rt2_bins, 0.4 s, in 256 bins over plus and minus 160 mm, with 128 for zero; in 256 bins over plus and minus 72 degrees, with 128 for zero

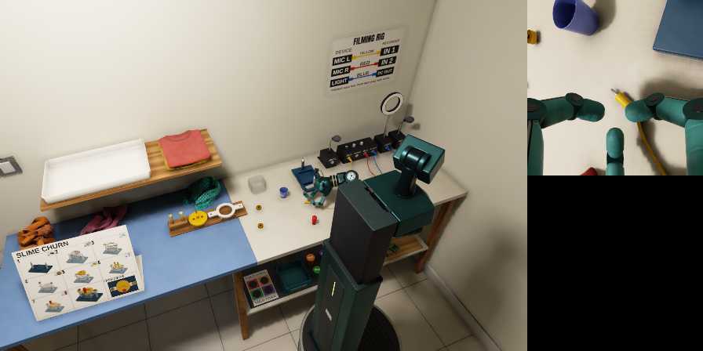R -14 511 837, -56 23 -79, 73 -31 -61, 24, tips 0 -21 137, 17 10 136, -18 10 136. Base. Camera -690 -606 2196, 27 69 -68, 92 -38 -2

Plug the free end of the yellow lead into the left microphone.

0 124 133 107 128 128 128 227 128 133 128 125 126 128 131 126 128 128 128 128
